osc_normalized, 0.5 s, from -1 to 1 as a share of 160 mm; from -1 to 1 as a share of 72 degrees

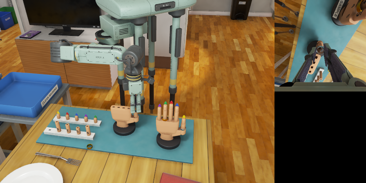R 299 460 953, 0 0 -100, 30 95 0, 23. Base. Camera 683 1257 1622, -37 -74 -55, -88 47 -3

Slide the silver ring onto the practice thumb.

[-0.017, -0.002, -0.039, 0.005, 0.005, 0.007, 0.77, 0.000, 0.000, 0.000]
